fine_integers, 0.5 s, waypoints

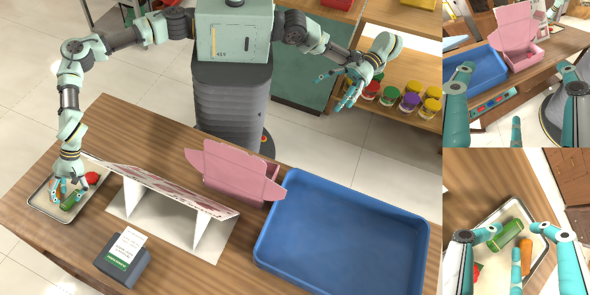R 642 -531 51, 51 -23 -83, -2 -97 25, 53, tips 0 -35 146, 30 17 146, -30 17 146. L 331 345 247, 58 -67 -46, -57 -74 37, 142, tips 0 82 147, 71 -41 147, -71 -41 147. Base. Camera 1125 11 1060, -57 -3 -82, -6 100 0
64247,-53065,5052,27861,642,7747,5331,0,-3481,14627,2986,1725,14623,-3008,1726,14643,33135,34479,24655,22057,-4900,10916,14210,0,8201,14657,7110,-4104,14652,-7110,-4105,14652,0,0,0

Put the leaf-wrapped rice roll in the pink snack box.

64561,-53129,3361,27762,639,7823,5333,0,-3463,14622,3004,1754,14631,-3058,1671,14635,33131,34474,24664,22059,-4903,10915,14210,0,8202,14656,7111,-4105,14652,-7110,-4105,14652,6,-11,3
